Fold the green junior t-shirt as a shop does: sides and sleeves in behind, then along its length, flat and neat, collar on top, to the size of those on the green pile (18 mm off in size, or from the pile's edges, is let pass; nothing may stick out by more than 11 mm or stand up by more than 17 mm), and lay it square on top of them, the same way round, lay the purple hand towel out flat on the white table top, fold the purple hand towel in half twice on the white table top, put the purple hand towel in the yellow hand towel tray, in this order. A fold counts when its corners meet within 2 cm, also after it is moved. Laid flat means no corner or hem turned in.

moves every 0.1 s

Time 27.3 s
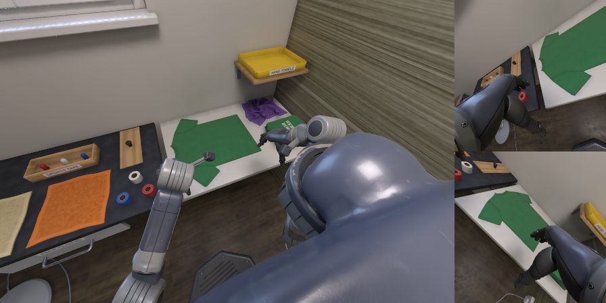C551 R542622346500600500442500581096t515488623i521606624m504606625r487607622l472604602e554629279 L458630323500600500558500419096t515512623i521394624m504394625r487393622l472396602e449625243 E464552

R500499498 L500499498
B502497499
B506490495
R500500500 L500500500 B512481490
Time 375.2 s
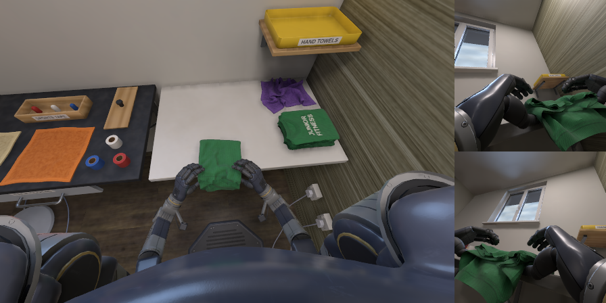C559 R509657320415515551497403524049t515515624i521579625m504580625r488579622l473582609e558627234 L474657317572515568502597476049t515485624i521422625m504420625r488422621l472420610e448627223 E494560

R500497494 L501497495m500499500
R500498494 L500498495
R500499495 L501499495
R501500495 L501500495
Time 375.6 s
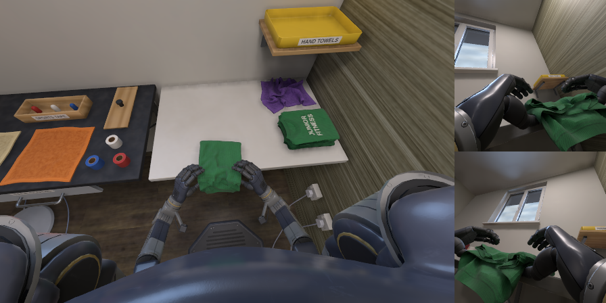C559 R509656318415515551497403524052t515513624i521580625m504581625r488580622l473583609e559626232 L474656315572515568502597476052t515486624i521420625m504419625r488419622l472418610e447626221 E494560

R501500496
R500500497 L500500498
hold
hold
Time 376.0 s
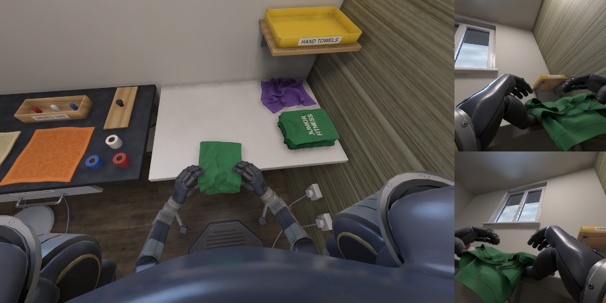C559 R509657317415515551498403524052t515513624i521580625m504581625r488580622l473583609e559626231 L474657314572515568502597476052t515487624i521420625m504419625r488419622l472418610e447626220 E494560

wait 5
R500501498t500504500i500497500m500497500r500497500l500498500 L500501498t500496500i500503500m500503500r500503500l500502500
R500502497t500505500i500495500m500495500r500495500l500496500 L500502498t500495500i500505500m500505500r500505500l500504500
R500503498t500505500m500495500l500496500 L500502499t500495500m500505500r500505500
R500503499t500505500i500495500m500495500r500495500l500496500 L501502499t500496500i500504500m500505500r500505500l500504500
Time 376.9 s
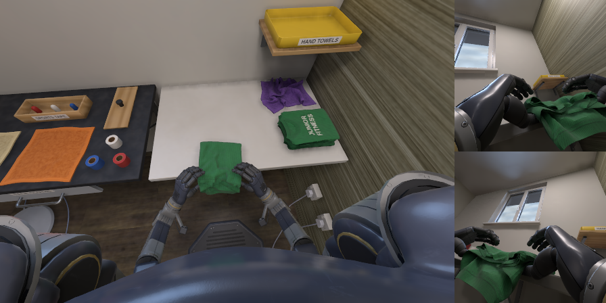C559 R509658316415515551498403524044t515517625i521576625m504576625r488576622l473580609e559626232 L474657314572515568502597476044t515483624i521424625m504424625r488423622l472421610e447626221 E494560

R500502499t500504500i500495500m500495500r500495500l500496500 L501503498t500496500i500504500m500505500r500505500l500504500
R500502498t500504500i500495500m500495500r500495500l500496500 L500503498t500496500i500504500m500505500r500505500l500504500
R500503498t500504500i500495500m500495500r500495500l500496500 L500503499t500496500i500504500m500505500r500505500l500504500
R500503499t500505500i500495500m500495500r500495500l500496500 L500502499t500496500i500504500m500505500r500505500l500504500
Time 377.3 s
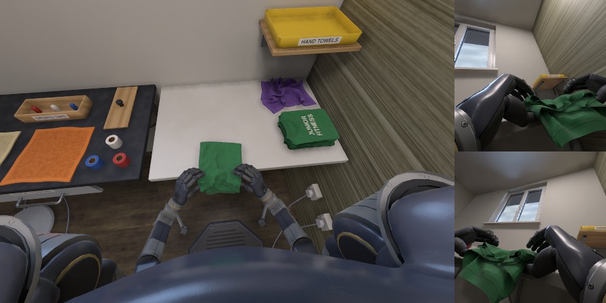C559 R509659316415515551498403524033t515521625i521570625m504570625r488570622l473575609e559626232 L475659313572515568502597476034t515478624i521429625m504430625r488429622l472426610e447627221 E494560

R500502499t500505500i500495500m500495500r500495500l500496500 L500502498t500496500i500504500m500505500r500505500l500504500
R500502499t500505500i500495500m500495500r500495500l500495500 L500503498t500496500i500504500m500505500r500505500l500505500
R500502498t500505500i500495500m500495500r500495500l500495500 L500503499t500495500i500504500m500505500r500505500l500505500
R501502498t500505500i500495500m500495500r500495500l500495500 L500502499t500495500i500504500m500505500r500505500l500505500
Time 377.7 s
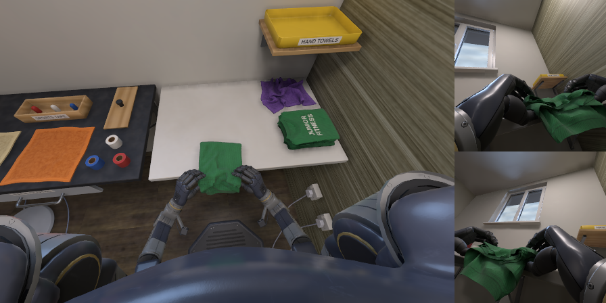C559 R509660315415515551498403524022t515527625i521564626m504564625r488564622l472569609e558626233 L475660313572515568502597476024t515474625i521434625m504436625r488436622l472431610e447627222 E494560

R501503499t500505500i500494500m500495500r500495500l500495500 L500502498t500495500i500504500m500505500r500505500l500506500
R500503499t500505500i500494500m500495500r500495500l500495500 L500503498t500495500i500504500m500505500r500505500l500506500
R500502498t500506500i500494500m500495500r500495500l500494500 L500503499t500495500i500504500m500505500r500505500l500506500
R500502498t500506500i500494500m500495500r500495500l500494500 L500502499t500495500i500504501m500506500r500505500l501506500
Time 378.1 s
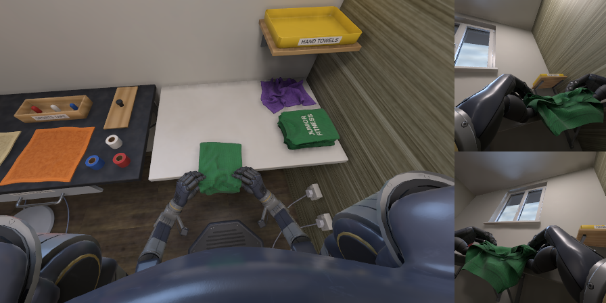C559 R509661315415515551498403524010t515532625i521557626m504558626r488559622l472563609e558627234 L475661313572515568502597476013t515468625i521439625m504441626r488442622l472439610e447627223 E494560

R500502499t500507500i500493500m500494500r500494500l500494500 L500501499t500494500i500504501m500506500r500505500l501506500
Rt500508499i500492499m500494499r500494499l500494500 L500501499t499494499i500505500m500506499r500506500l500506500
R500501499t500504499i500491498m500493499r500493499l500494500 Lt499493499i500508499m500507499r500506500l500506500
Ri500494498m500492498r500492499l501494500 Li500508499m500504498r500506499l500506500
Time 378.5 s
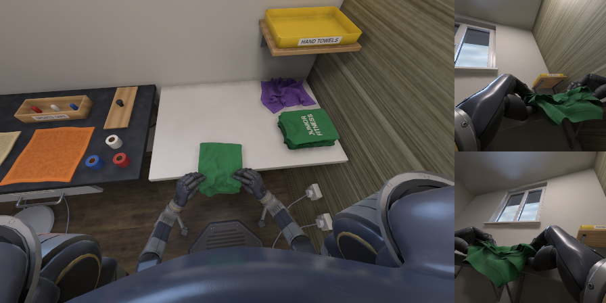C559 R509662315415515551498403524006t515532626i521553626m503555627r487555623l472555610e558627234 L474662313572515568502597476008t515466625i521443626m504444627r487447623l472446610e447627224 E494560

Ri500496499m501492499r500498499l501494500 Lt500497499i500508499m500503498r500507499l500505499
Rt501518495i499492497m501496497r501495498 Li500508498
Rt503535487i498483493m501492495r501493497 Lt500493498i500505498m500504498r501504498
Rt506549474i497475487m501487491r501492496 Lt502475492i499511495m501508497r502506497
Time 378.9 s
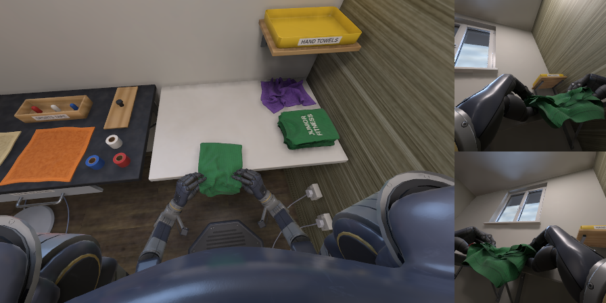C559 R509662315415514551498403523005t516533626i522552626m504554627r487554623l473550610e558627234 L474661313572514568502597477008t515469626i521447626m504445626r486449623l472451609e447627224 E494560

Rt506550471i496472485m501485491r501492496 Lt505459482i498519491m501512495r502508496
Rr502492496 Lt507451472i497526486m501515492r502509496
hold
Rr501493497 Li498528485
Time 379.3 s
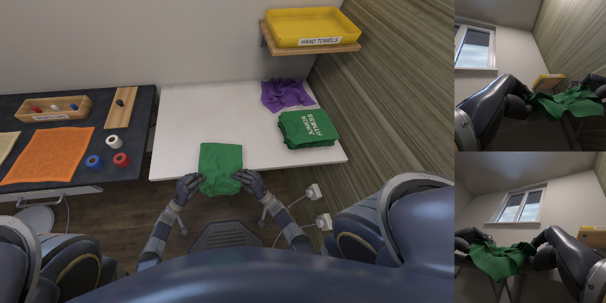C559 R509661315415514551498403523003t517535625i522553627m509553626r488553622l473550610e558627234 L474661313572514568502597477004t515464625i521445626m500446626r487450623l472451609e447627224 E494560

Rm496486492 Li497529486
hold
Rt505549471i496470485m498485492 Lm505515492
Lt506453472i497529485
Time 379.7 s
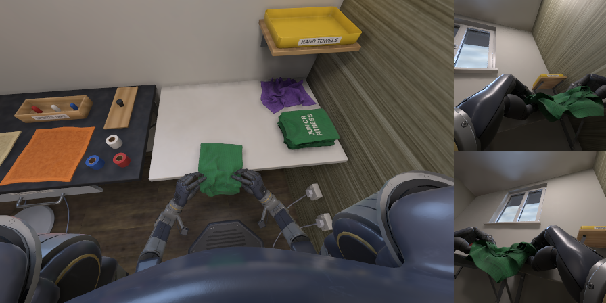C559 R509661315415514551498403523003t515535625i522553627m501553626r487552622l473549610e558627234 L474661313572514568502597477004t516464625i522445627m503445626r487450623l472451609e447627224 E494560

Rt507550471i496469484m504485492 Lm502516492
Rt507550471 Lt505453472
hold
hold
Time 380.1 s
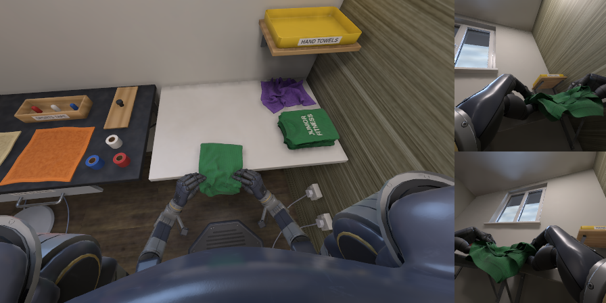C559 R509661315415514551498403523003t516535626i522553626m505553626r487552622l473549610e558627234 L474661313572514568502597477003t517464625i521446627m509446626r487451622l472451609e447627224 E494560

Rm500484491
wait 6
Re493500500
Re489500500
Re489501500
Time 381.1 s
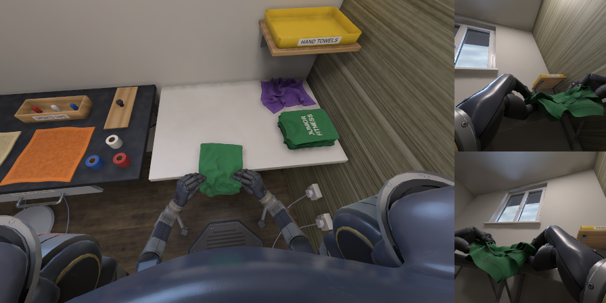C559 R509662315415514551498403523003t516535626i522553626m506553626r487552622l473549610e555627234 L474661313572514568502597477003t517464625i521446627m509446626r487451622l472451609e447627224 E494560

hold
Re491500501
Re488500501
R500500501 L501500500498500500500
